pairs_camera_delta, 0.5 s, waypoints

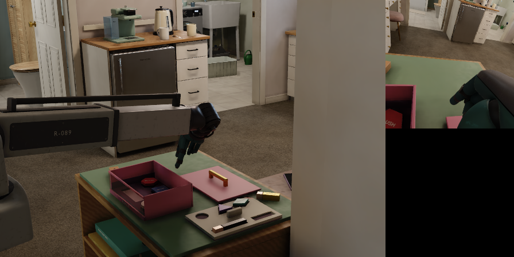R -49 100 1804, -37 88 30, -2 -33 94, 45, tips 15 4 122, 15 91 122, 6 37 87, -8 32 78, -18 32 71. Base. Camera 1554, -3 -95 -30

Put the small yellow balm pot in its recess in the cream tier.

position x=+3 y=+34 z=+10 rotation rx=+0.1 ry=+0.1 rz=+0.0 grip=-18 thumb thumb_x=+0 thumb_y=+9 thumb_z=+0 index index_x=+0 index_y=-12 index_z=+1 middle middle_x=+0 middle_y=+0 middle_z=+0 ring ring_x=+0 ring_y=+0 ring_z=-1 little little_x=+0 little_y=+0 little_z=+0 | base forward=+0 left=+0 turn_left=+0.0
